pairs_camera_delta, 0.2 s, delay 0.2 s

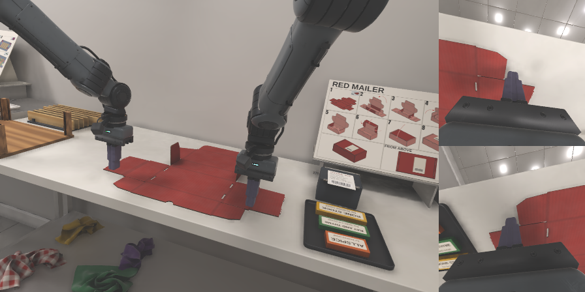R 80 139 736, -11 94 31, -94 -20 28, 0. L -310 55 851, -11 94 31, -94 -20 28, 0. Base. Camera 398, 11 -95 -31

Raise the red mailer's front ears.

R: position x=-5 y=+34 z=+11 rotation rx=+0.1 ry=+0.1 rz=+0.0 | L: position x=-3 y=+35 z=+11 rotation rx=+0.0 ry=+0.0 rz=-0.1 | base forward=+0 left=+0 turn_left=+0.0
